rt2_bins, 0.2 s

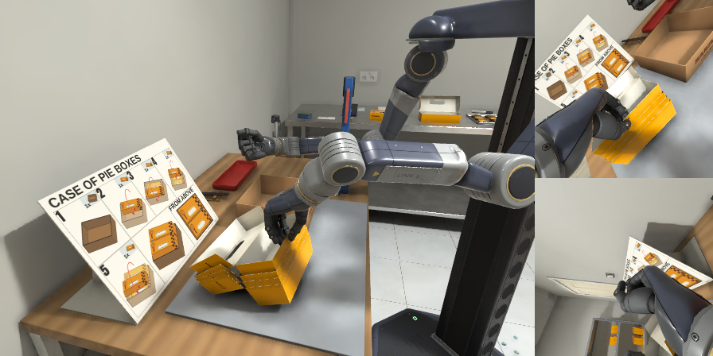R 604 -357 272, 50 71 50, 86 -45 -23, 0, tips 35 65 102, 20 42 64, 6 40 64, -10 37 59, -22 37 55. L 638 -29 136, -3 -3 -100, -45 89 -1, 0, tips 16 -44 123, 20 -56 125, 4 -52 125, -12 -49 121, -27 -51 109. Base. Camera 918 470 514, -39 -84 -39, -90 43 -2

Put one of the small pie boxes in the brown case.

0 128 128 128 128 128 128 255 128 128 128 128 128 128 128 128 128 128 128 128 128 128 128 130 125 137 128 128 128 254 128 128 128 128 130 127 128 129 128 128 128 128 128 128 128 128 128 128
